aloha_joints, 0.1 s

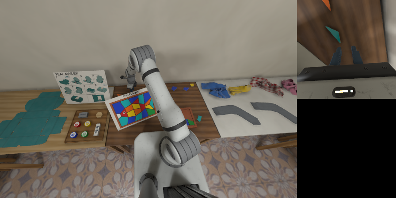R joints -23 57 86 6 35 -55, 624 257 64, 2 7 -100, 96 -28 0, 27. Torso joints 601. Base. Camera -5 144 820, 56 -4 -83, -8 -100 0
[-0.406, 0.990, 1.504, 0.105, 0.605, -0.963, 0.25, 0.601, 0.000, 0.000, 0.000]

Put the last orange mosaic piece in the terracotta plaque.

[-0.506, 1.038, 1.391, 0.101, 0.655, -0.917, 0.25, 0.601, 0.000, 0.000, 0.000]
